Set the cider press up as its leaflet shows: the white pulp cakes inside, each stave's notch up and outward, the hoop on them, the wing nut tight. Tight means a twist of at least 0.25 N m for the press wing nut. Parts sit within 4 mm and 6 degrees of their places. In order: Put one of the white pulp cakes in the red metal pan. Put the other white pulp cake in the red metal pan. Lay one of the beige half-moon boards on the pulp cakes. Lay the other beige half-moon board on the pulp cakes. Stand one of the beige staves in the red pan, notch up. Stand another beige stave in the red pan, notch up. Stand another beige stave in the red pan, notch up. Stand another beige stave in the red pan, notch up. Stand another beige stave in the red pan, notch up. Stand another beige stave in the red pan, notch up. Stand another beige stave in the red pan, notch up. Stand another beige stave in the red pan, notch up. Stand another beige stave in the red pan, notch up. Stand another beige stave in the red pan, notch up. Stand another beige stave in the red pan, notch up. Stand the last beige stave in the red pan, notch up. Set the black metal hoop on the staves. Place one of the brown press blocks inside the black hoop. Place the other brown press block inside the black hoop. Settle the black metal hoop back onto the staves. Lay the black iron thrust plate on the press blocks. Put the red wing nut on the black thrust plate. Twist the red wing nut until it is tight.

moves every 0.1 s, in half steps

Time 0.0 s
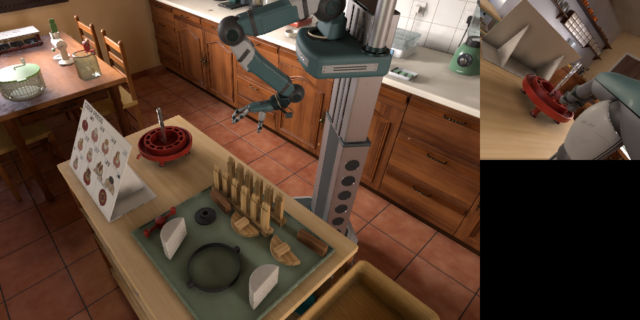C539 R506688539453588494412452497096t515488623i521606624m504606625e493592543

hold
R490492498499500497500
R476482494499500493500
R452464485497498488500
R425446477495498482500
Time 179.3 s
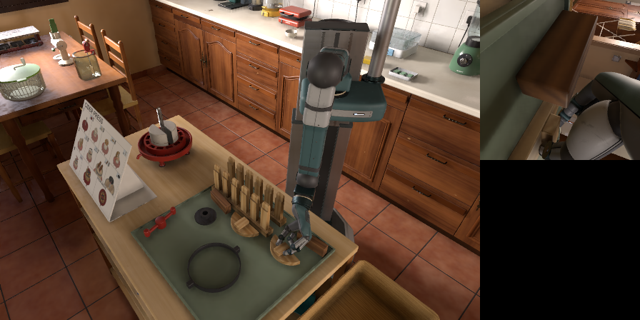C539 R530713404426556462546500411012t515528624i516565625m507544568e557592457

R498476499m500500497
R494454499500502500500
R484436501500504500500m500500497
R462418498500508500500
R442406499500510500500
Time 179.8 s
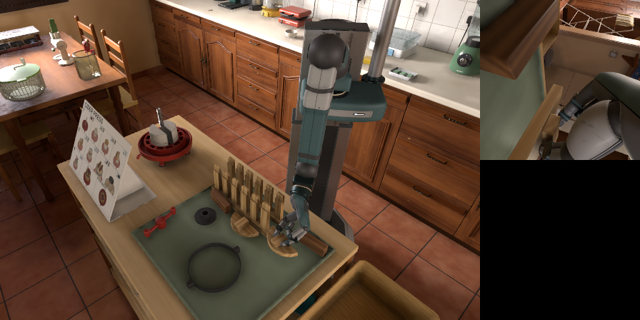C539 R526699404425556464543500410012t515528624i516565625m507544564e557579463

R426400499500514500500m500501499
R414400505500516500500
R407414521500518500500
R403434539500520500500
R398462561500524500500
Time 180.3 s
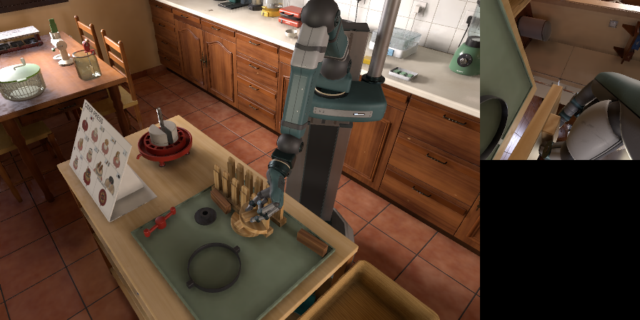C539 R503675408421556476529500404012t515528624i516565625m507545563e553562479

R396484578500526500500
R397496593502526501500
R401500602502526501500
R408500605500528500500
R413500610499528502500
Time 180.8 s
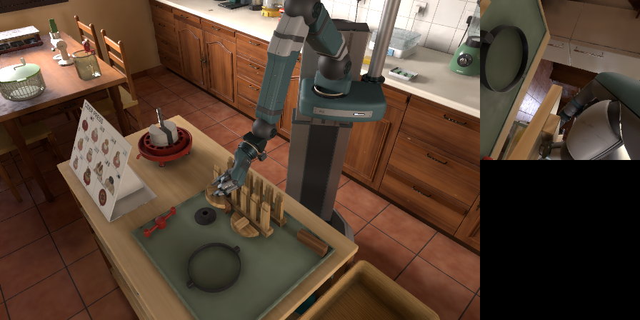C539 R477673433418557496505500400012t515528624i516565625m507545563e542560490

R419502616499528502500
R427508618500526500500
R441522620502526501500
R455538621502524501500
R467556618500524500500
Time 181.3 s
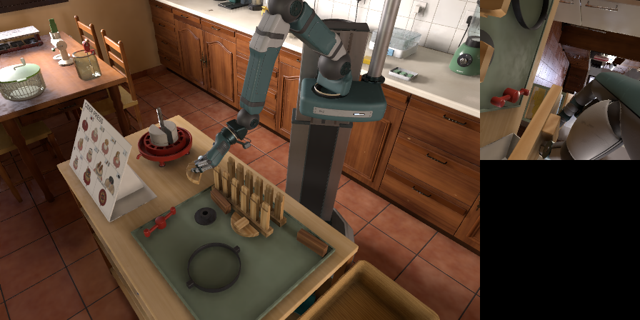C539 R460677465419556516481500402012t515528624i516565625m507545563e532562501

R481572619500524500500
R490578617502522501500
R496578615502522501500
R500578611500522500500
R504576604500522500500
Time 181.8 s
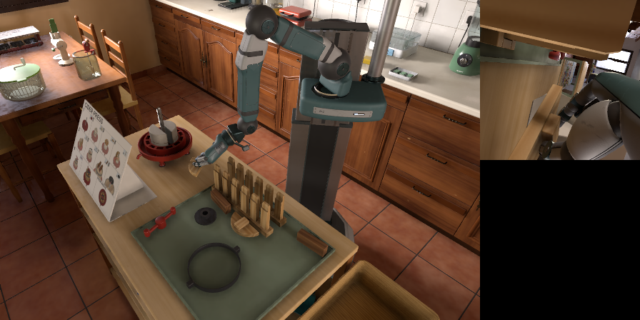C539 R457698496424556533461500408012t515528624i516565625m507545563e515577509

R505570584500518500500
R506560562502512501500
R505544534502506501500
R502528514
R500512504500502500500
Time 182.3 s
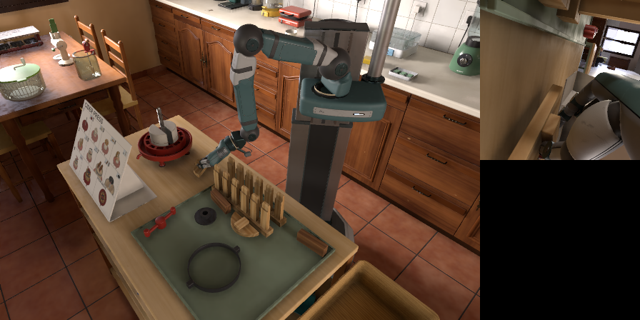C539 R458712509427556540452500412012t515528624i516565625m507545563e507591515

hold
hold
R499506502
R497512501499500502500
R497512501496502503500t501507499
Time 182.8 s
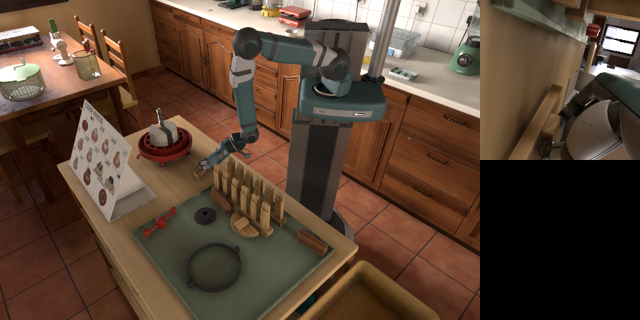C539 R458714510427556540451499413012t515528624i516565625m507545563e506593515

R497510501495502497500
R496502500489508483500
R494496499480518469500
R493494501471526460500
R493492501467534455500
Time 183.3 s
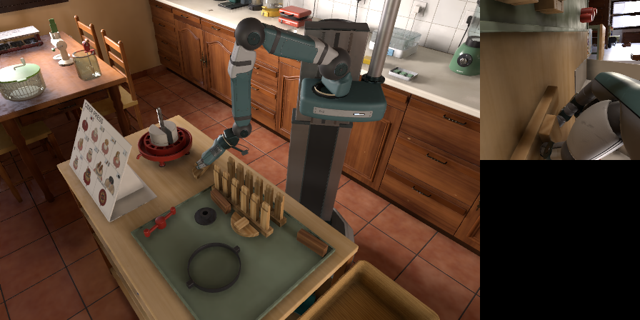C539 R457715510450578538438498422012t514528624i515565625m507545563e508586516

R493494501465538459500
R492496503465542464500t504508498
R494496503464546470500
R494498503466548475500
R494498503465548481500
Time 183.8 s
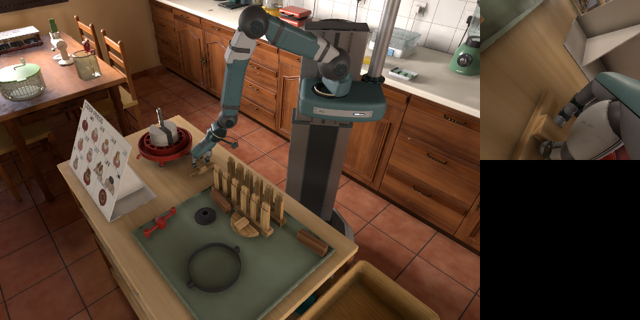C539 R457714510489597520411499455012t515528624i516565625m507545563e512578520

R495500504465548484500
R496500507467548489500
R498500508467548494500
R499500506466548496500
R501502507464548499500
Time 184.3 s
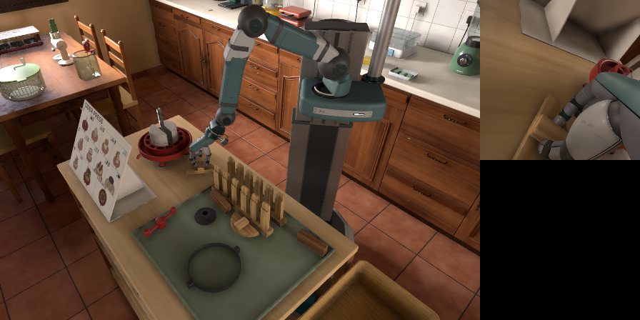C539 R457714510499599490400499500012t517528624i515565625m507545563e511578523

R503502508462550503500
R503502508461550506500
R503504506460548511500
R506504505459544513500
R508504506459540517500
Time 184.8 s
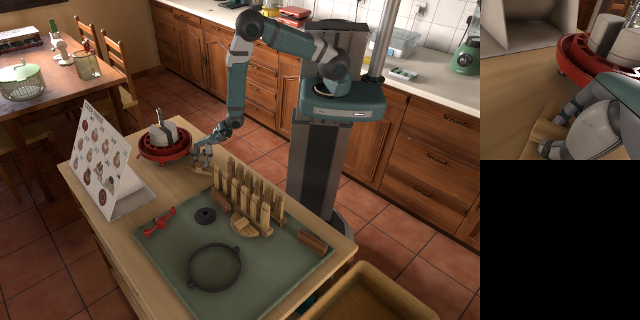C539 R457715511479588458410500544012t517528624i516565625m507545563e509582525

R506506505459536522500
R506508505459532526500
R506508505459528530500t500507498
R507506504467520523500
R504504502481510515500
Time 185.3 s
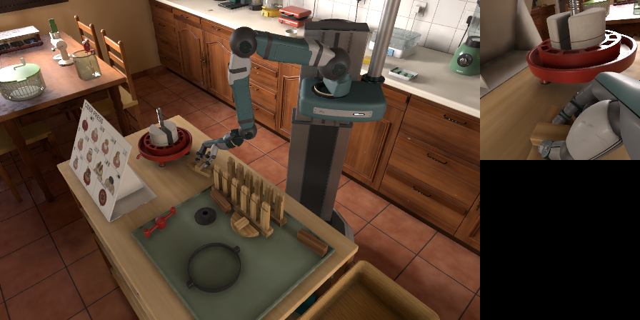C539 R458715511450563441424500565012t516528624i516565625m507545563e504595525

R500502500498502504500
R498498499509494491500
hold
R500500500504498497500
R500500500
